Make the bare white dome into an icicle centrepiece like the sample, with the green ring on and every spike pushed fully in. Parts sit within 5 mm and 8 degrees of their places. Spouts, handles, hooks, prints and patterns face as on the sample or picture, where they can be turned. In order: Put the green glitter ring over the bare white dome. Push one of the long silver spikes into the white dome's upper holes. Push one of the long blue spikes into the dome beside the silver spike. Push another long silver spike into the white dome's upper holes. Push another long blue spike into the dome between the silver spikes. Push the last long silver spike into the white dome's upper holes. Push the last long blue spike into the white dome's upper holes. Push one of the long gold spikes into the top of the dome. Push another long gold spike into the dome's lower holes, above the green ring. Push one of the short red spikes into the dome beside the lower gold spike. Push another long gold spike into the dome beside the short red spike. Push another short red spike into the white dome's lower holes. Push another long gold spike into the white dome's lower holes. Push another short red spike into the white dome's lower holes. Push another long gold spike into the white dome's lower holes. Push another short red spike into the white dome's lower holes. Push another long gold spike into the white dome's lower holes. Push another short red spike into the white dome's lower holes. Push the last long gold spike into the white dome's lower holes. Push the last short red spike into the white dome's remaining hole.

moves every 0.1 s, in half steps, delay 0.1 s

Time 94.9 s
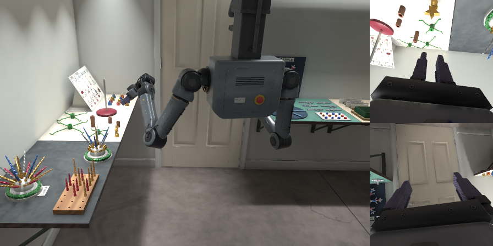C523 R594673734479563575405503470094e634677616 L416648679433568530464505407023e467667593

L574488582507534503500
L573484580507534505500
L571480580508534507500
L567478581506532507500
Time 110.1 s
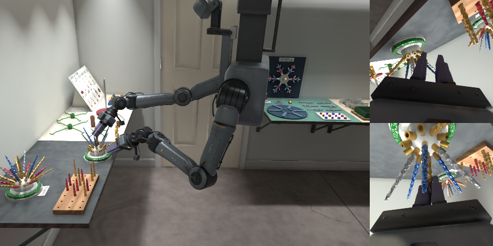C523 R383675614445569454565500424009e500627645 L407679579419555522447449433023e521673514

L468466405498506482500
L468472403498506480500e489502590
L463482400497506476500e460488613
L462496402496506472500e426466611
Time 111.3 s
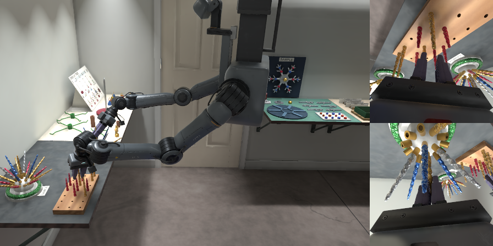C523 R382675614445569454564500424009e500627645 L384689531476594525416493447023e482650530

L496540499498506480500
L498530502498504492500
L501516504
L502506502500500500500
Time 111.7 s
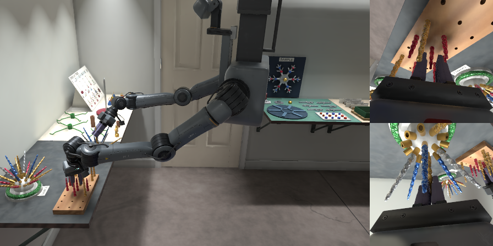C523 R382675614445569454565500424009e500627645 L383695532486596524414500449023e478645526

hold
hold
L500500500500500500477
hold
hold
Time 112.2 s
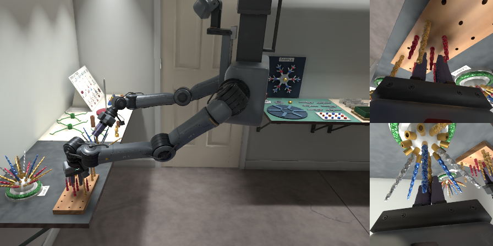C523 R382675614445569454565500424009e500627645 L383696532486596524414500449022e478645526

hold
hold
hold
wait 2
L502484500
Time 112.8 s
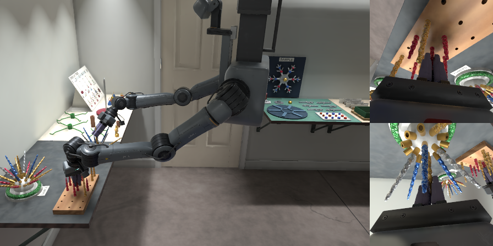C523 R382675614445569454565500424009e500627645 L383696532486596524414500449008e478645526

L500464502
L493438506501498506500
L485420514505496513500
L477416534509492521500
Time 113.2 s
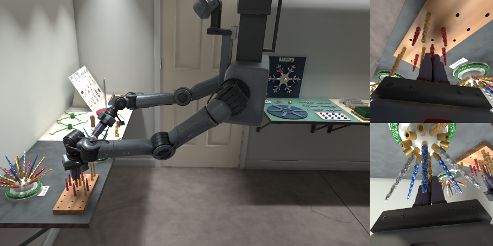C523 R382675614445569454565500424009e500627645 L381683533480595526415496448008e478644530

L473426555510490526500
L484448575511490530500
L502470590511490532500
L521494596511490532500
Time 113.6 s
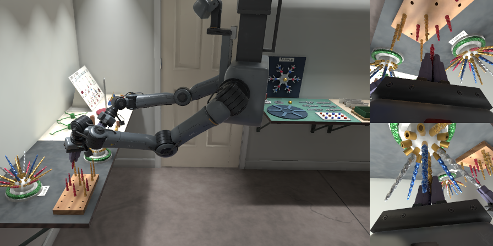C523 R382675614445569454565500424009e500627645 L378671549458586530421483441008e484650540

L534510597513490530500
L544518595515492529500
L549522591514494528500
L555526588514496526500
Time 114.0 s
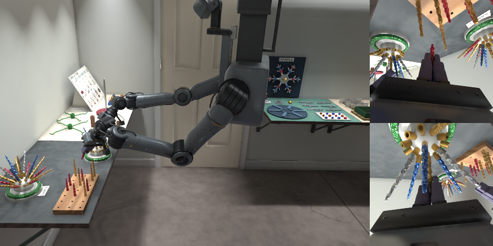C523 R382675614445569453565500424009e500627645 L387673570439571535430473433008e504664543

L556528586514496526500e596550479
L558528585516496527500
L558528585516496527500
L553528582516498527500
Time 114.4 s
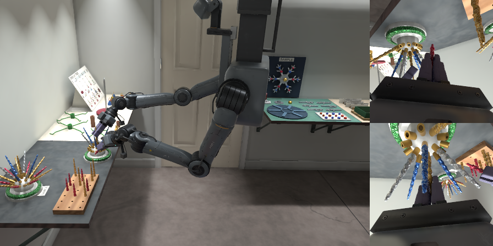C523 R382675614445569454565500424009e500627645 L400679588425553540438468428008e523673538

L548524579516498525500
L538518569515498523500
L525514556513498522500
L511510539510498516500
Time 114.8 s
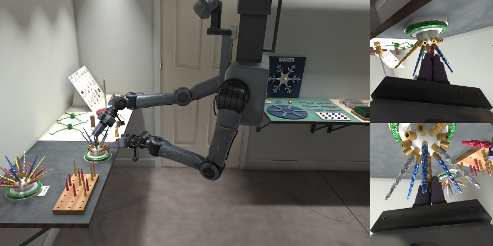C523 R382675614445569454565500424009e500627645 L408683604417534544446466423008e535675539

L501508524507500511500
hold
L501500504
hold
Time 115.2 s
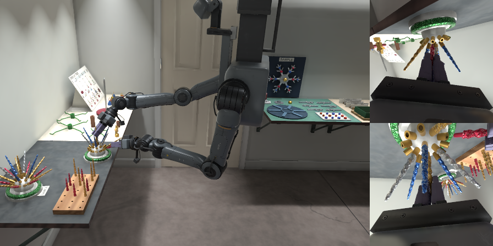C523 R382675614445569454565500424009e500627645 L408684607415529545447466422008e535675540

L500500500
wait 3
L500502500
hold
hold
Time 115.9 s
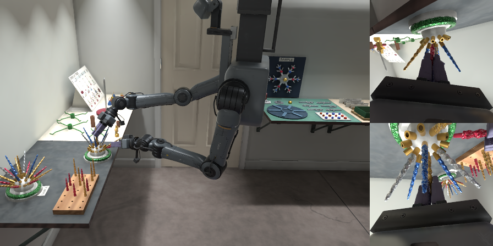C523 R382675614445569454565500424009e500627645 L408684607415529545447466422008e535675540

hold
R504504499 L494506501
L486510503
L486510503
R502506500 L490508502
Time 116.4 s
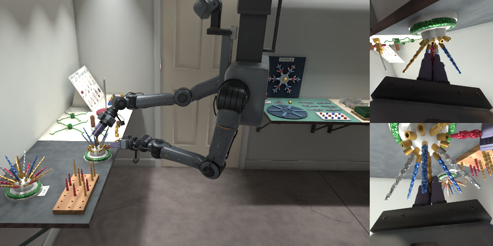C523 R383675614444569454564500424009e500628645 L406686608415529545447466422008e533675541

R504508499 L492510502
R504510499 L492508502
R506516499501500496500 L488512503500498498500
R508520500 L484516503
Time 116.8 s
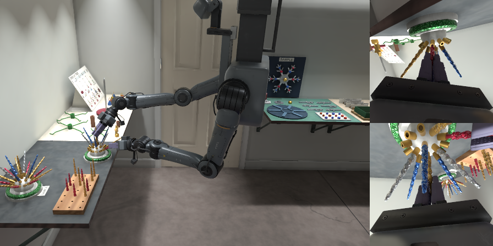C523 R383675614445569454564500424009e500627645 L404687608415529545447466422008e531674542

R510520500 L486516503
R512520497 L492514500
L496510499
Le498498509
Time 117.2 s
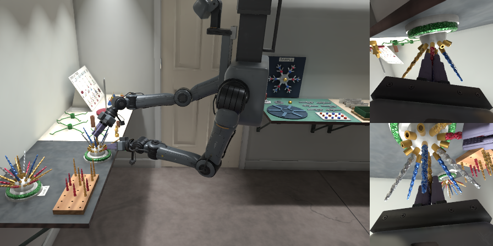C523 R383675614444569454564501423009e501629644 L402688609415528545447466422008e529674542

hold
hold
R506514499 L498506498500500498515
R504508499499500496500 L500502498
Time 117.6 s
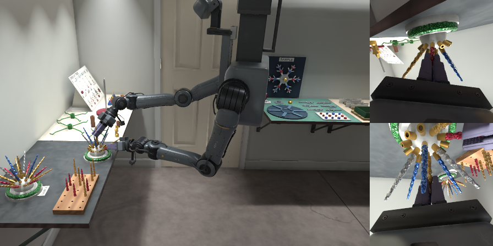C523 R383675614444569454564501423009e500628645 L402688609415528545447466422008e530674543

R504506499
hold
hold
hold
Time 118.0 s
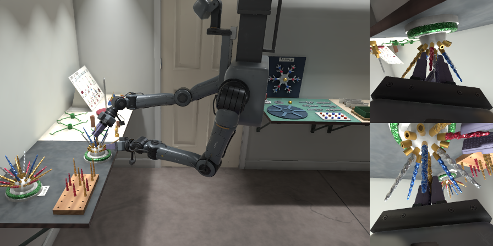C523 R382675614445569454564500423009e500628645 L402688609415529545447467422023e529674543

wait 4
L504502499
hold
hold
hold
L517496492
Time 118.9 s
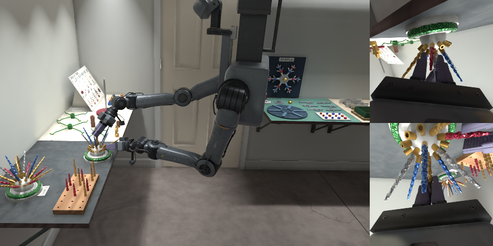C523 R382675614445569454564500423009e500628645 L402689609415529545447467422023e530674543

L533492480501498496500
R504506499 L546488459503498487500
L550486438506498480500
L539492416508498472500
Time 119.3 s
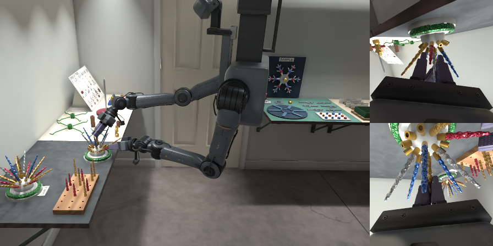C523 R382675614445569454564500423009e500628645 L409686603417534544446471421023e538676539

L521500403509496465500
L505506394508492463500
L496508392506490464500
L491508393503486467500e467496509
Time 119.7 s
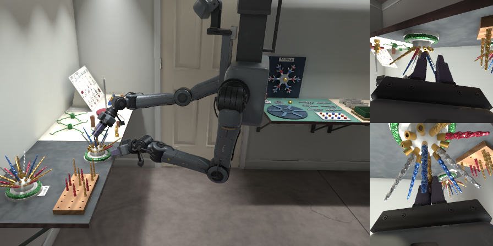C523 R382675614445569454564500423009e500628645 L413686581426551543445490417023e538676534

L487506394499482467500
L478502402497478468500
L468500411493476471500
L452504431490474475500
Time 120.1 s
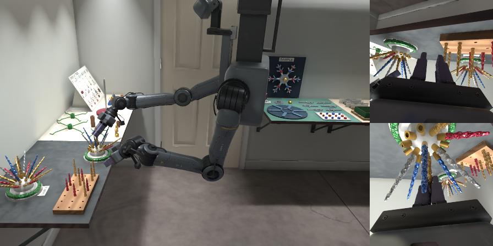C523 R382675614445569454564500423009e500628645 L408687559435568532457501410023e527674537

L442512450489474478500
L444522471490480482500
L453532492495486485500
L470534503498492490500
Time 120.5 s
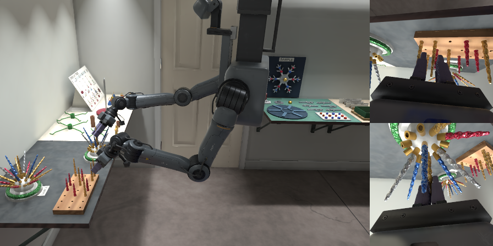C523 R382675614445569454564500423009e500628645 L396691550442580517472500404023e512671529

L482526504499496496500
L494514501
hold
hold
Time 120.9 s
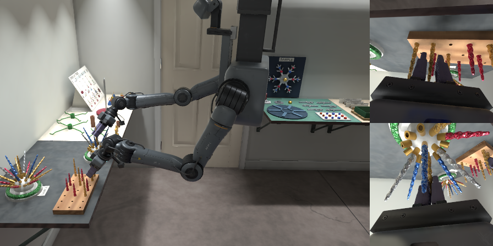C523 R382675614445569454564500423009e500628645 L393695551444582515475500403023e510669527

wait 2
L500502500500500500477
hold
L502500500
hold
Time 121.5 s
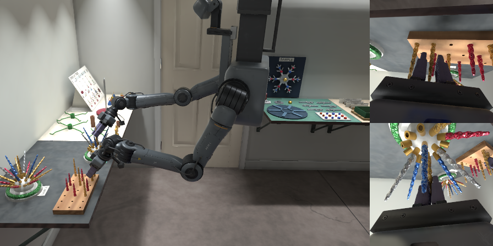C523 R382675614445569454564500423009e500628645 L392695551444582515475500403023e510669527

hold
hold
hold
hold
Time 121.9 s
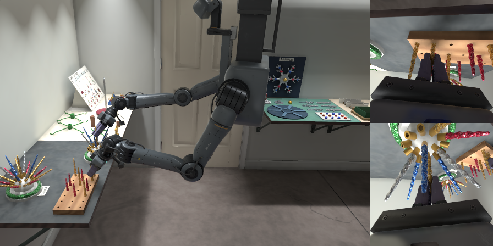C523 R382675614445569454564500423009e500628645 L393695551444582515475500403010e510670527

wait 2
L502484500
L504468501
L516456507506506509500
L529456518510512518500
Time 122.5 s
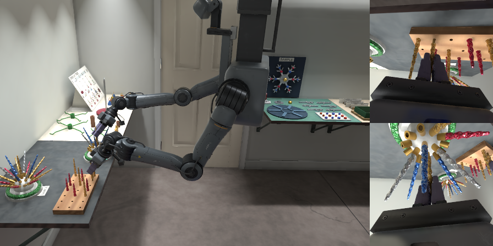C523 R382675614445570454564500423009e500628645 L394689552442580517473501404010e511670530

L540468534514514526500
L542478550517514529500
L534484560517514529500
L525486566517516529500
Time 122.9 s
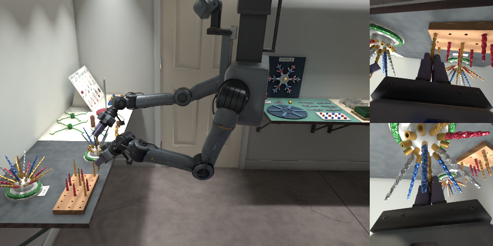C523 R382675614445569454564500423009e500628645 L402683562430564532463506407010e525674537

L516488570519516529500
L511492569520516526500
L507496566520516526500
L502496565520518526500
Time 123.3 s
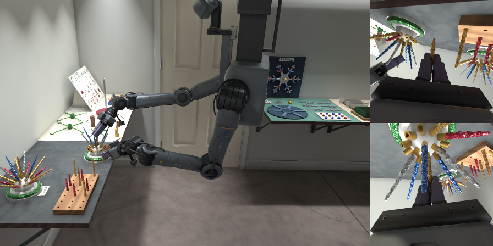C523 R382675614445569454564500423009e500628645 L404681577424543549450510414010e532675540

L499498562520518526500
L494500555520516526500
L491506549520516526500
L489508543520516526500
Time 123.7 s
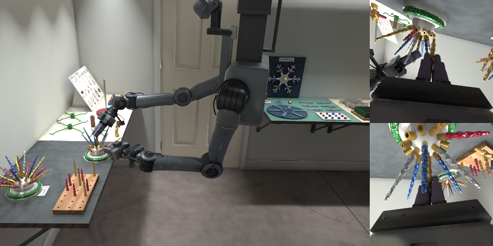C523 R382675614445569454564500423009e500628645 L403681589425519564437511423010e531674541

L487510536520516526500
L486512528519516522500
L487512517514512517500
L492508510508508510500
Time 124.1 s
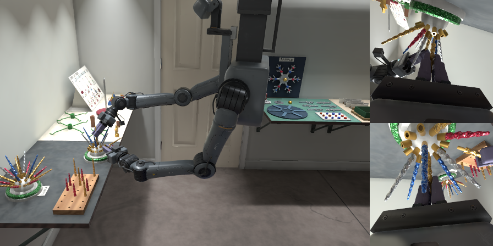C523 R382675614445569454564500423009e500628645 L400683596431497573427510432010e521673538

hold
hold
L502502500500500500500
hold
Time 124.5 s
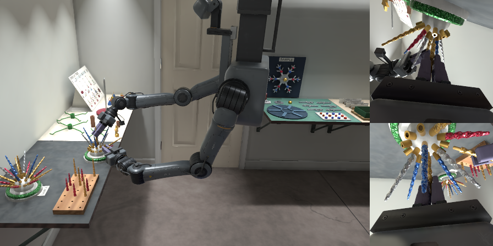C523 R382675614445569454564500423009e500628645 L400684597433495574426510433010e519672537

hold
R504504499 L497502505
L494506510
L494508510
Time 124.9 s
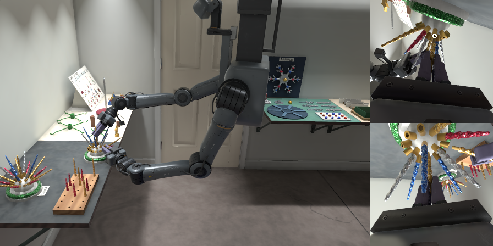C523 R382675614445569454564500423009e500628645 L399684598433494574426510433010e518672538

R504506499 L495508507
R504508501 L497510507
R506510501 L496510509
R508516500 L491516516
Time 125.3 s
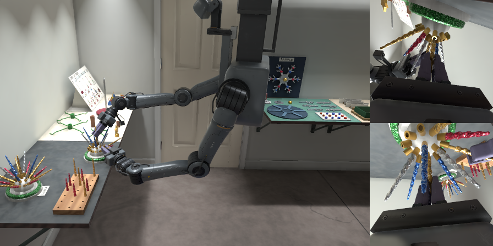C523 R383675614444569454564501423009e500628645 L398685598433493574426510434010e517671538

R508520500501500496500 L487522523497498497500
R512520497 L485524526
R514520497499498494500 L495512515497500497500
hold
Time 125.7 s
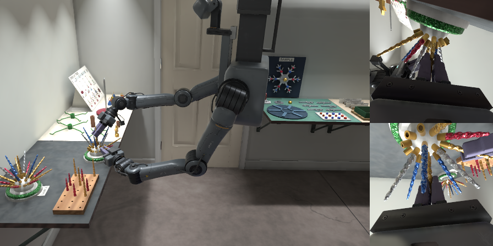C523 R382675614444569454564501423009e501629645 L396688601432495573426510433010e514670539

hold
hold
Le495500487
Le493502467
Le492502455
